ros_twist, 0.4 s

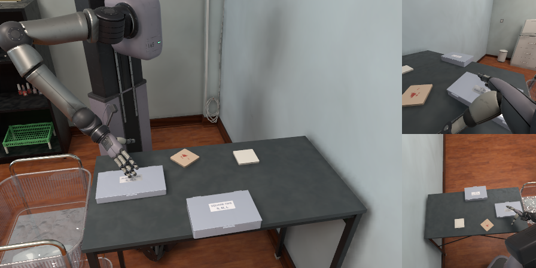R 283 -312 55, 40 60 -69, 80 -60 -6, 81, tips 27 -27 95, 22 121 81, 4 129 85, -15 122 82. Camera 916 -885 676, -46 70 -54, 83 55 1

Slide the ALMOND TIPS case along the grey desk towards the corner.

twist: {linear: {x: -0.001, y: 0.002, z: -0.035}, angular: {x: 0.00, y: 0.00, z: 0.00}}
gripper: {position: 0.081}
thumb: {thumb_x: 0.000, thumb_y: 0.000, thumb_z: 0.000}
index: {index_x: 0.000, index_y: 0.000, index_z: 0.000}
middle: {middle_x: 0.000, middle_y: 0.000, middle_z: 0.000}
ring: {ring_x: 0.000, ring_y: 0.000, ring_z: 0.000}
